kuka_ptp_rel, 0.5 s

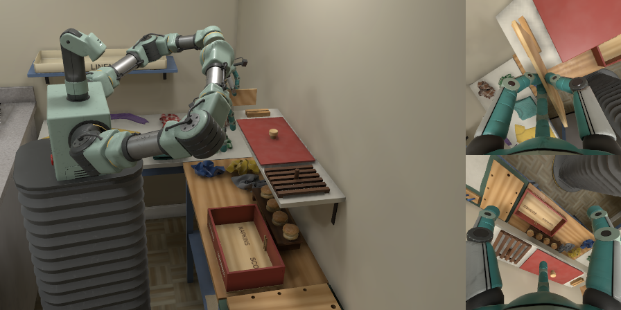R joints 121 46 -82 109 -114 142 105, 393 -223 548, 0 0 -100, 0 100 0, 142, tips 0 -82 147, 71 41 147, -71 41 147. L joints 108 42 -89 84 -124 104 -87, 626 264 478, 38 -4 -92, -11 -99 0, 1, tips 0 11 146, 7 -5 144, -3 -5 145. Torso joints 487. Base. Camera 18 -1380 1156, 31 82 -49, 94 -33 4

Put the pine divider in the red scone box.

R: PTP_REL {A1 -0.02, A2 -0.04, A3 -0.03, A4 -0.07, A5 -0.02, A6 -0.01, A7 -0.03}
L: PTP_REL {A1 -0.33, A2 5.92, A3 1.71, A4 22.08, A5 -1.53, A6 2.47, A7 14.95}
L: GRIP(19.3)
